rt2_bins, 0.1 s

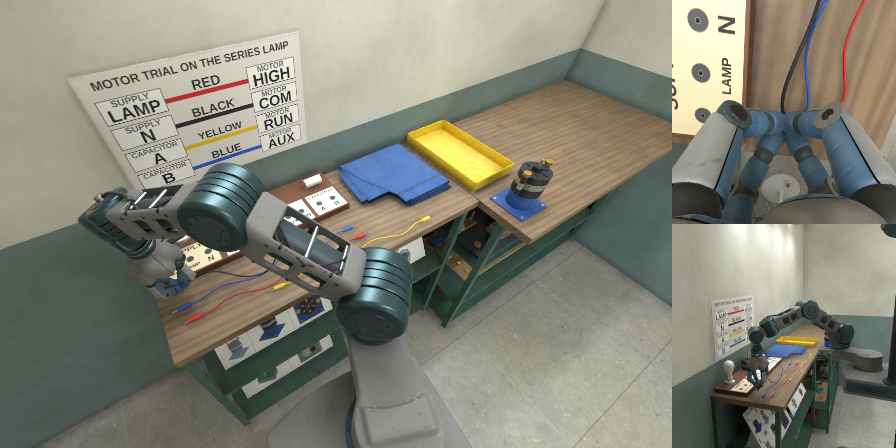R 555 289 64, 3 -12 -99, -85 51 -9, 3, tips 0 -9 155, 8 0 155, 0 12 157, -14 0 157. Base. Camera 11 129 749, 60 -29 -74, -44 -90 0

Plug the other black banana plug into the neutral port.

0 128 126 132 119 126 140 255 128 128 128 128 128 128 128 128 128 128 128 128 128 128 128
